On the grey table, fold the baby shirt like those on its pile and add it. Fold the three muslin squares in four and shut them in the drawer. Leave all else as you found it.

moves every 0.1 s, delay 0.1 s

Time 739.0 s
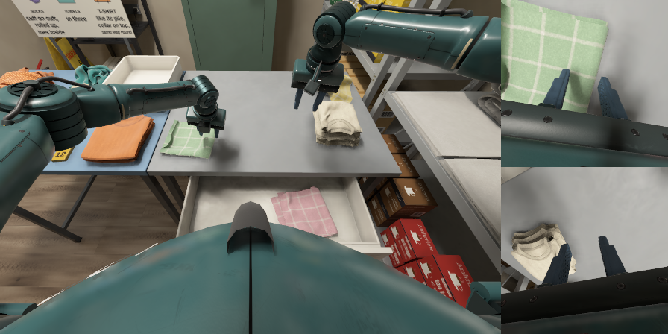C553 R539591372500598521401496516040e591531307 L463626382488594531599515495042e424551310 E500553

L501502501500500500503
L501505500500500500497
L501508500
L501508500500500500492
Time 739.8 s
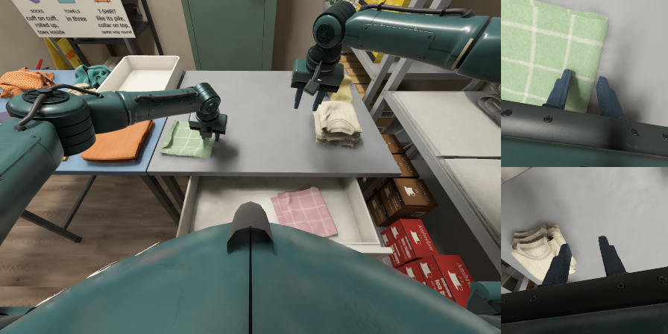C553 R539591372500598521401496516040e591531307 L463632382488594531599515495037e426554310 E500553

L501504500
L501504500500500500503
L501504500500500500503
L502504500500500500497
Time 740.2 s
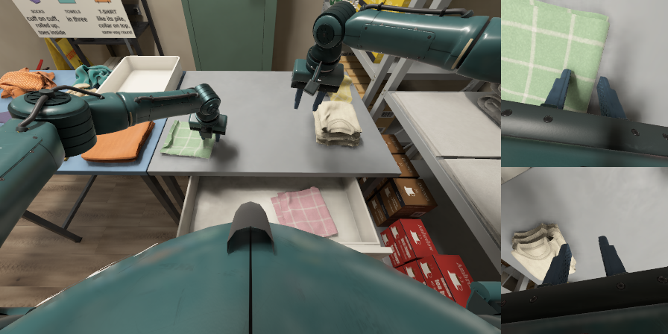C553 R539591372500598521401496516040e591531307 L464632382488594531599514495036e426554310 E500553

hold
hold
hold
L500504500500500500495
hold
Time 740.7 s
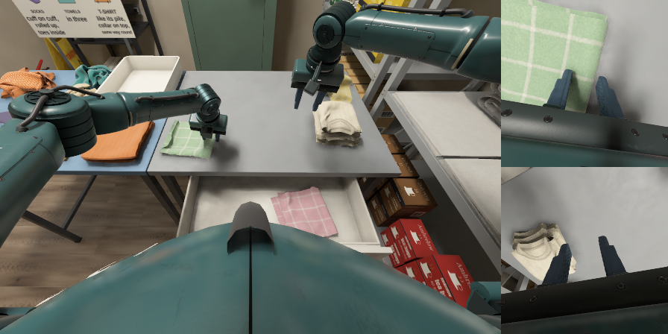C553 R539591372500598521401496516040e591531307 L464632382488594531599514495031e426554310 E500553

hold
hold
L498503500500500501495
hold
L497503500500500501497
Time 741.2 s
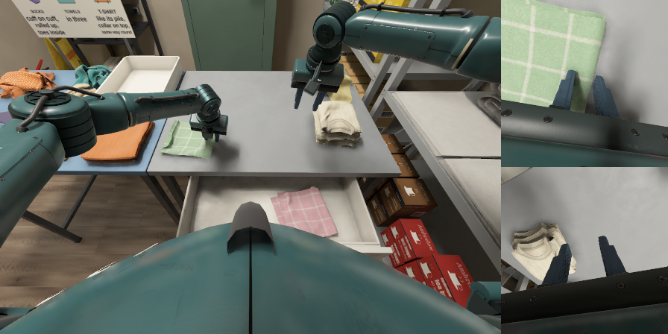C553 R539591372499598521401496516040e591531307 L464632382489594531599514495026e426554310 E500553

hold
L497503500499500501496
hold
hold
